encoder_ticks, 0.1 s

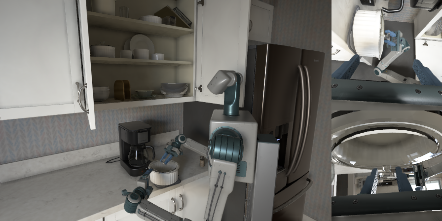R joints -2 34 127 70 -73 147, 469 -208 137, 41 71 -58, -86 51 1, 35. L joints 5 0 103 91 -92 19, 470 33 132, -4 -100 0, 0 0 100, 110. Torso joints 927. Camera 86 943 712, 30 -94 -17, -95 -30 -1
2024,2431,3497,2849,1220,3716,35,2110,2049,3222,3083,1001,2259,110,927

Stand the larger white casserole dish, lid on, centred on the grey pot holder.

2001,2523,3474,2953,1266,3648,0,2112,2048,3221,3082,1001,2260,110,926
